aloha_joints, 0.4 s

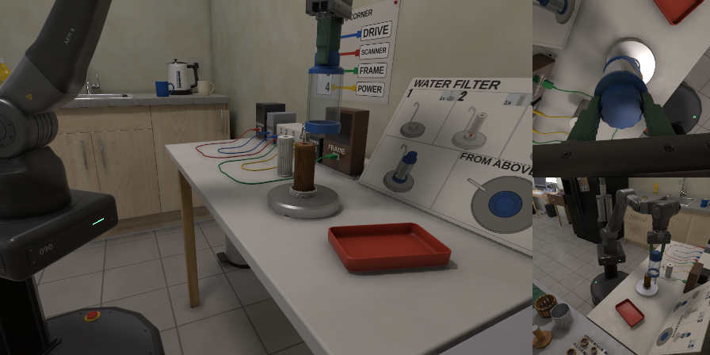R joints -24 44 36 0 100 -143, 660 193 1070, -1 0 -100, -23 -97 0, 46. Torso joints 358. Camera 737 -453 1033, -28 91 -31, 95 30 1
[-0.413, 0.770, 0.628, 0.004, 1.749, -2.497, 0.42, 0.358]

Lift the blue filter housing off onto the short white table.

[-0.470, 0.946, 0.409, 0.001, 1.792, -1.745, 0.30, 0.358]
